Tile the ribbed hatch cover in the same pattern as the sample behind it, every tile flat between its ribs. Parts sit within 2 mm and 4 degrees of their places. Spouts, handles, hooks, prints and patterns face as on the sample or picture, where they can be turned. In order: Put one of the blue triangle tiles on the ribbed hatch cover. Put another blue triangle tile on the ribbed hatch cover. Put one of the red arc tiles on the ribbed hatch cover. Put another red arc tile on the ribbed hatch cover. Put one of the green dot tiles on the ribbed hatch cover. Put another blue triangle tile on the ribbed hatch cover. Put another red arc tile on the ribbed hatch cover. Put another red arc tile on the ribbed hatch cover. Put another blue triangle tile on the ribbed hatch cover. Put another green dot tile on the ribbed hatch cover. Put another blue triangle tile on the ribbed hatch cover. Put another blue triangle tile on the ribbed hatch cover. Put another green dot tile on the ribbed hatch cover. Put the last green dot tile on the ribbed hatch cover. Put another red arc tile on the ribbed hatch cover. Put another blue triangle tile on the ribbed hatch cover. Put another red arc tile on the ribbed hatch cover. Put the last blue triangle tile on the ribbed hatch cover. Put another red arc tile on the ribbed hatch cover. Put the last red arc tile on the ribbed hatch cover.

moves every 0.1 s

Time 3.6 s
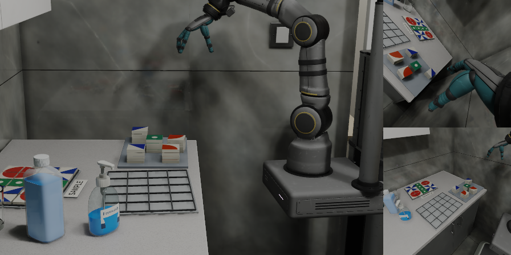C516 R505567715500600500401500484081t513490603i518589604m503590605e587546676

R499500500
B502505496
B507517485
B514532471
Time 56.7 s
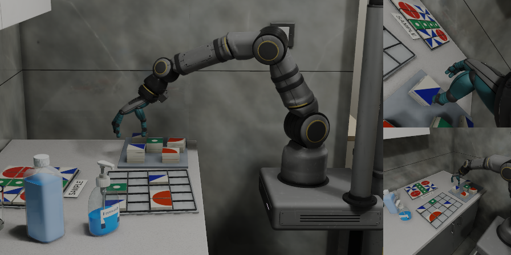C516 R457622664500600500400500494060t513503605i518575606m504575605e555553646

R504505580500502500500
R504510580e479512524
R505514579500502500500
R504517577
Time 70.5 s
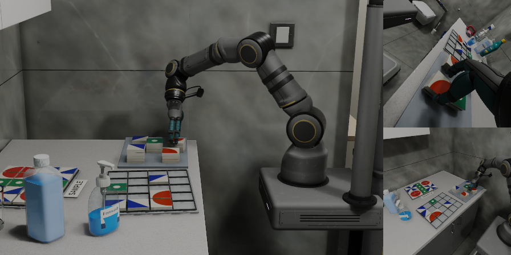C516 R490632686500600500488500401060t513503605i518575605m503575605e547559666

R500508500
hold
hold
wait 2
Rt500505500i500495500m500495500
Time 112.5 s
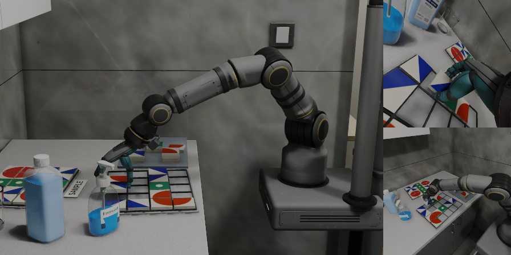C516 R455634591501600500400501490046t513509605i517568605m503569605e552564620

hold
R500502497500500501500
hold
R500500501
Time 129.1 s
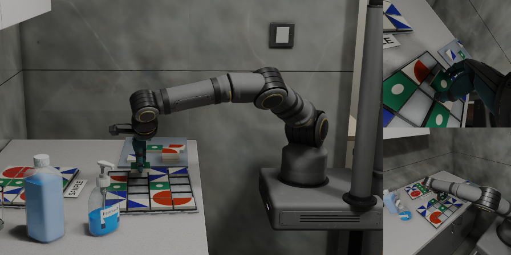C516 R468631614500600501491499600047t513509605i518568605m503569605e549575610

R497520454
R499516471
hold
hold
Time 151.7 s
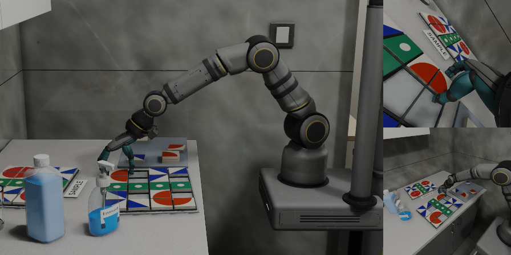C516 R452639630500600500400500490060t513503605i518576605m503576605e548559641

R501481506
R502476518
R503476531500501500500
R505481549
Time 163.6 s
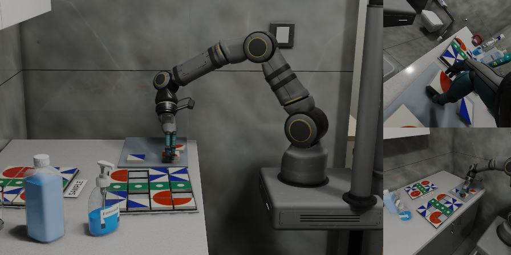C516 R487636662500600500504500400060t513503604i518575605m503575605e551558669

hold
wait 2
Rt500506500i500495500m500495500
hold
Rt500506500i500495500m500495500
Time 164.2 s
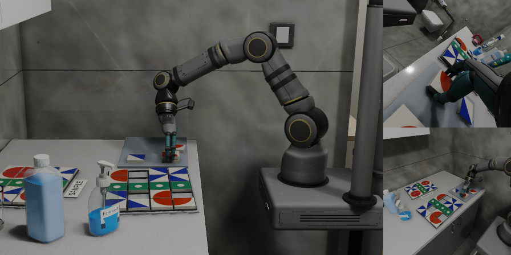C516 R487636662500600500504500400055t513506604i518573605m503573605e551558669

Rt500505500i500495500m500495500
Rt500503500i500498500m500499500
Rt500507500i500496500m501499500
Rt500512499i499494499m501498499
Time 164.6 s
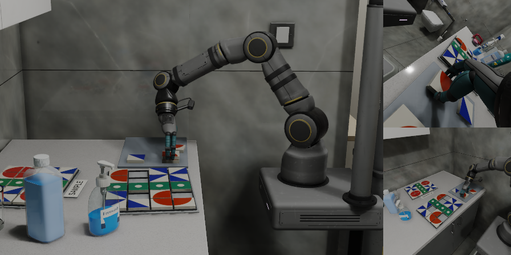C516 R487636662500600500504500400048t513509604i518569605m503570605e551558669

Rm500497499
R498494498t501511499i500493499m500495499
R496485494t501511499i500492500
R488478484500499500500
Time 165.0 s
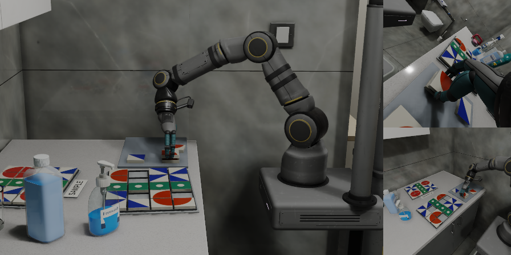C516 R486634661500600500504500400047t513510604i518569605m503570605e551558668

R479477470500498500500
R469482456500497500500
R461489445500497500500
R458498440500497500500
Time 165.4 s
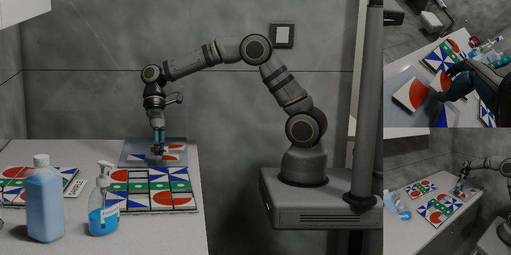C516 R477629649501600500507500400047t513510604i518569605m503569605e547559666

R458507439500497501500
R464515447
R473519460
R483518475499499501500
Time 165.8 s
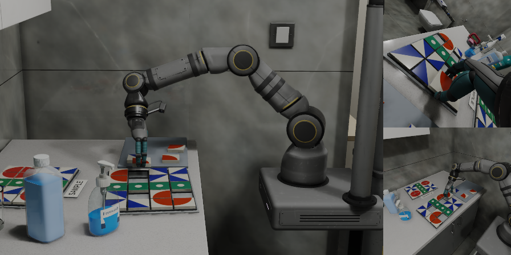C516 R468632635500600501509501400047t513510604i518569605m503569605e538566661

R491512487
R496506495
hold
R500500500500500500500
hold
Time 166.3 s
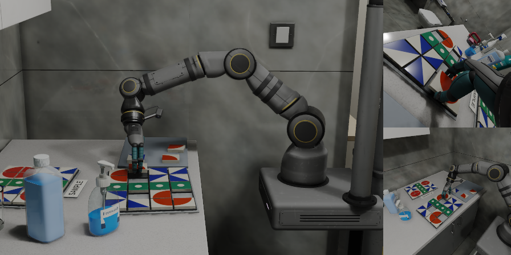C516 R465636631500600500510500400047t513510604i518569605m503569605e535569661

hold
R500505501
R500509502
R500512502
R500510502
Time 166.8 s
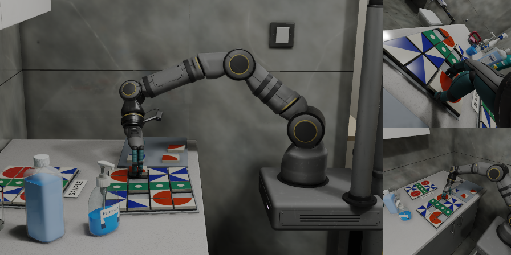C516 R465638631500600500510500400047t513510604i518569605m503569605e535569661

R500507501
hold
hold
hold
Rt501509499i500495499m500497500
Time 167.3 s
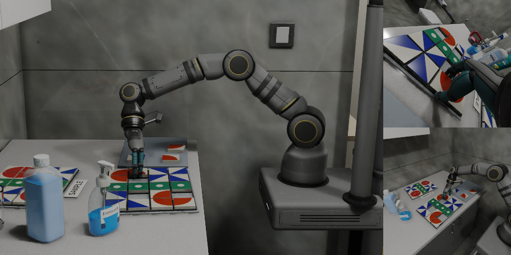C516 R465639631500600500510500400047t513510604i518569605m503569605e534570661

Rt500503500i500498500m500499500
Rt500499500i500501500m500501500
Rt500499500i500501500m500501500
Rt500498500i500502500m500502500
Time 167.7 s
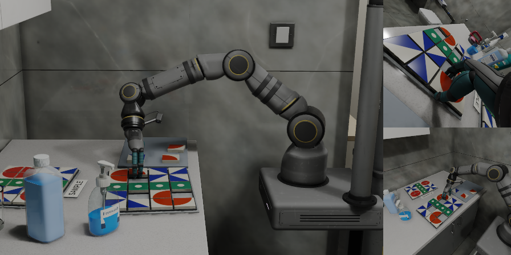C516 R465639632500600500510500400049t513508604i518570605m503571605e534570661

Rt500498500i500502500m500503500
Rt500495500i500505500m500506500
Ri500505500m500504500
Ri500503500m500502500
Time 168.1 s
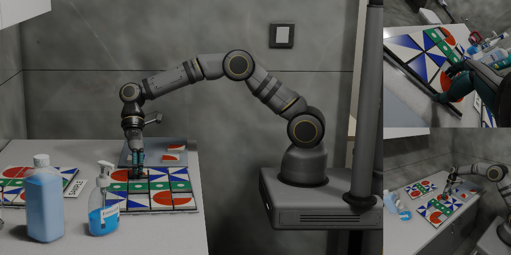C516 R465639632500600500510500400058t513505605i518575605m503576605e534570661

hold
R500497501
R500488503
R499478507500501500500
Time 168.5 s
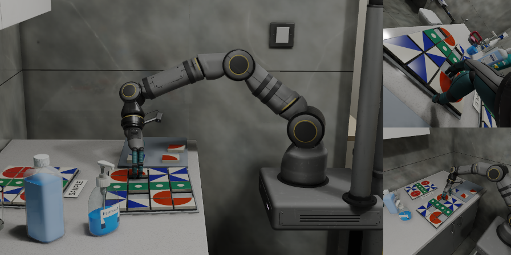C516 R465638632500600500510500400060t513503604i518576605m503576605e535570661

R498474518500502500500
R496476530500503500500
R494484545500504500500
R492491556500504500500
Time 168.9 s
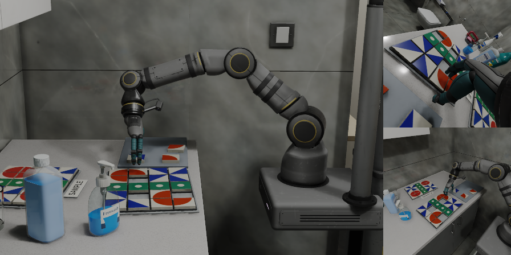C516 R464631640500600500507500400060t513503604i518576605m503576605e536569663

R491500561500505500500
R491506560500505500500
R493510549500504500500
R495511535
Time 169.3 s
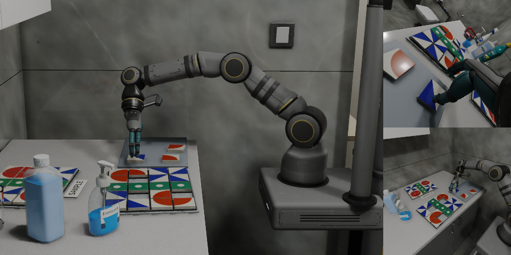C516 R462633657500600500502500400060t513503604i518576605m503576605e534573669

R497508520
hold
hold
hold
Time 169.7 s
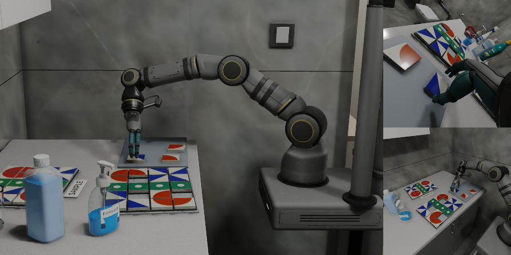C516 R461634661500600500502500400060t513503604i518576605m503576605e533576671

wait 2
R500507500
R500514500
R500516500
R500513501
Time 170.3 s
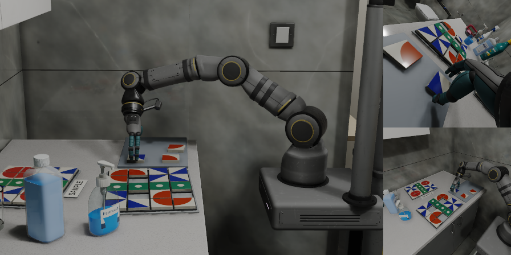C516 R461637661500600500502500400060t513503604i518576605m503576605e533576671

R500508501
hold
hold
R500500500
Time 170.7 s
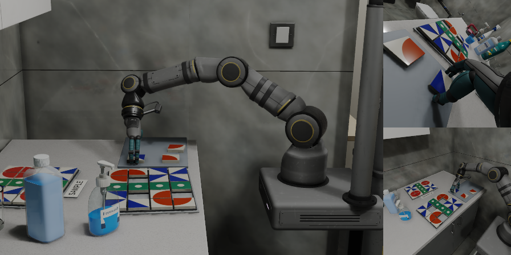C516 R461639661500600500502500400060t513503604i518576605m503576605e532577672

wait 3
Rt500503500i500497500m500497500
Rt500505500i500495500m500495500
Rt500505500m500495500
Rt500505500i500495500m500495500
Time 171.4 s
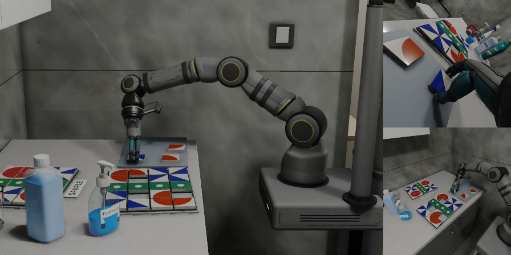C516 R461639661500600500502500400053t513506604i518572605m503572605e532577672

Rt500504500i500495500m500495500
Ri500498500m500499500
Rt500507500i500497500m500499500
Rt500512499i500495500m500498500
R500498500
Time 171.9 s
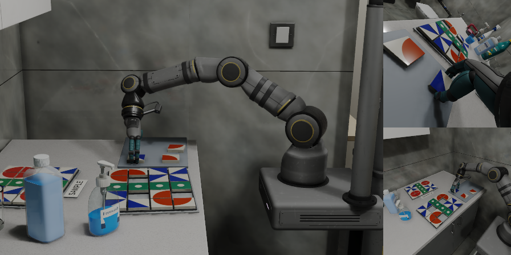C516 R461639661500600500502500400047t513510605i518569606m503570605e532577672

R500491497500502500500t501511499i499492499m500495499
R501482493500504500500
R502477482500511500500
R504477469500519500500
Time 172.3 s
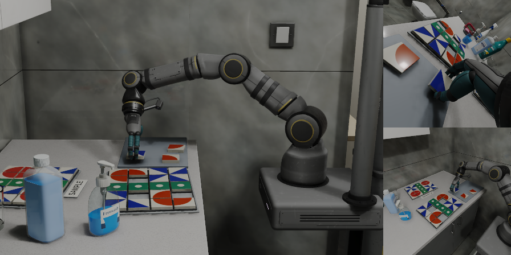C516 R461636659500600500498500400046t513510605i517569605m503569605e534574671

R505482455500527500500
R507488443500534500500
R508493437500538500500
R509496434500541500500
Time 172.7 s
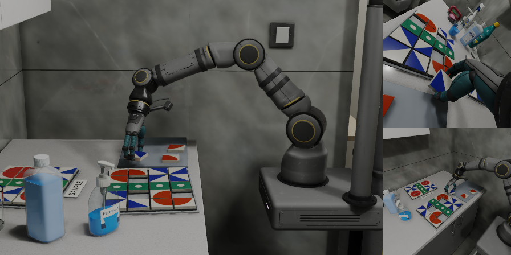C516 R462631644500600500468500405046t513510605i517569605m503569605e543562664

R509498433500541500500
R509499432500542500500
R509500432500542500500
R508500432500542500500
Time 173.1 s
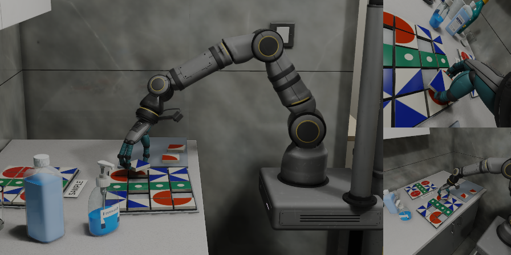C516 R466631622501600501427502431046t513510605i517569605m503569605e552554653

R508502432499542501500
R508504432499541501500
R507507433498540502500
R507507436499537502500
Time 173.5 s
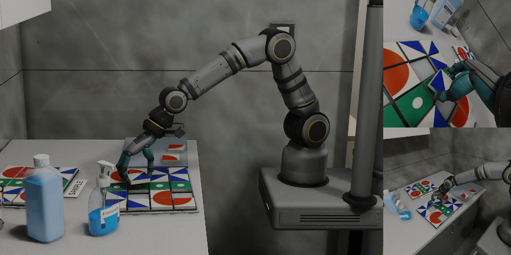C516 R468633602502600501406502467046t513510605i517569605m503569605e557553640

R505508449499530502500t499511499i500493500
R504507464500521502500
R502504480500513502500
hold
